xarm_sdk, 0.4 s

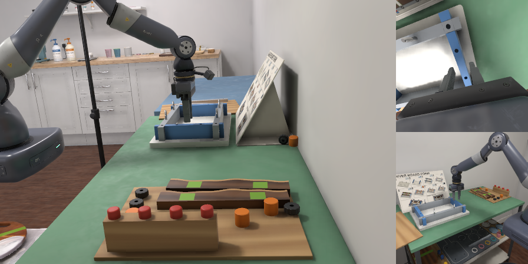R 569 222 95, 0 0 -100, -1 -100 0, 36. Base. Camera 736 -913 379, -12 95 -28, 99 10 -7
arm.set_servo_cartesian([568.6, 221.6, 94.7, 179.9, -0.1, -0.8])
arm.set_gripper_position(281)
base.move(0.0, 0.0, 0.0)

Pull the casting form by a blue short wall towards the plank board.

arm.set_servo_cartesian([568.4, 221.2, 87.3, 179.9, -0.1, -0.8])
base.move(0.1, 0.1, 0.0)
